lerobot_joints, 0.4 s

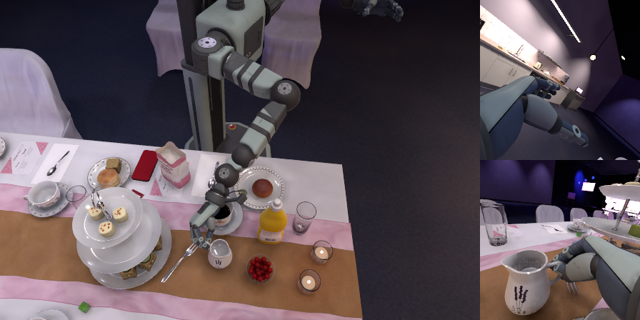R joints 89 1 -68 103 -4 16 137, 361 -688 66, 47 -53 -71, -56 -80 22, 0, tips 12 42 102, 18 41 104, 6 44 104, -11 41 103. L joints 144 60 42 125 -15 21 12, 519 100 416, 27 -96 6, -94 -28 -18, 81, tips 13 10 103, 18 -89 104, 3 -89 105, -11 -90 102. Torso joints 593. Camera 586 -920 867, -29 53 -80, 87 49 1
{"right_j1.pos": 89.3, "right_j2.pos": 1.0, "right_j3.pos": -67.9, "right_j4.pos": 102.8, "right_j5.pos": -3.5, "right_j6.pos": 16.1, "right_j7.pos": 136.8, "right_grip.pos": 0, "right_thumb_x.pos": 11.7, "right_thumb_y.pos": 41.8, "right_thumb_z.pos": 101.6, "right_index_x.pos": 18.1, "right_index_y.pos": 40.6, "right_index_z.pos": 104.0, "right_middle_x.pos": 5.8, "right_middle_y.pos": 43.6, "right_middle_z.pos": 104.5, "right_ring_x.pos": -11.1, "right_ring_y.pos": 41.0, "right_ring_z.pos": 103.1, "left_j1.pos": 143.8, "left_j2.pos": 60.1, "left_j3.pos": 42.2, "left_j4.pos": 125.2, "left_j5.pos": -14.9, "left_j6.pos": 21.2, "left_j7.pos": 12.1, "left_grip.pos": 100, "left_thumb_x.pos": 12.6, "left_thumb_y.pos": 10.3, "left_thumb_z.pos": 103.3, "left_index_x.pos": 17.8, "left_index_y.pos": -89.0, "left_index_z.pos": 104.3, "left_middle_x.pos": 3.3, "left_middle_y.pos": -89.5, "left_middle_z.pos": 105.3, "left_ring_x.pos": -10.6, "left_ring_y.pos": -90.1, "left_ring_z.pos": 102.1, "t1.pos": 593.1}

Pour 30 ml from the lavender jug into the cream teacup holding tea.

{"right_j1.pos": 89.5, "right_j2.pos": 0.9, "right_j3.pos": -68.0, "right_j4.pos": 102.9, "right_j5.pos": -3.7, "right_j6.pos": 16.0, "right_j7.pos": 136.5, "right_grip.pos": 0, "right_thumb_x.pos": 16.0, "right_thumb_y.pos": 59.7, "right_thumb_z.pos": 91.7, "right_index_x.pos": 16.4, "right_index_y.pos": 30.6, "right_index_z.pos": 99.0, "right_middle_x.pos": 3.4, "right_middle_y.pos": 37.6, "right_middle_z.pos": 101.6, "right_ring_x.pos": -8.8, "right_ring_y.pos": 33.0, "right_ring_z.pos": 99.4, "left_j1.pos": 143.8, "left_j2.pos": 60.1, "left_j3.pos": 42.2, "left_j4.pos": 125.2, "left_j5.pos": -14.9, "left_j6.pos": 21.2, "left_j7.pos": 12.1, "left_grip.pos": 100, "left_thumb_x.pos": 12.6, "left_thumb_y.pos": 10.3, "left_thumb_z.pos": 103.3, "left_index_x.pos": 17.8, "left_index_y.pos": -89.0, "left_index_z.pos": 104.3, "left_middle_x.pos": 3.3, "left_middle_y.pos": -89.5, "left_middle_z.pos": 105.3, "left_ring_x.pos": -10.6, "left_ring_y.pos": -90.1, "left_ring_z.pos": 102.1, "t1.pos": 593.2}
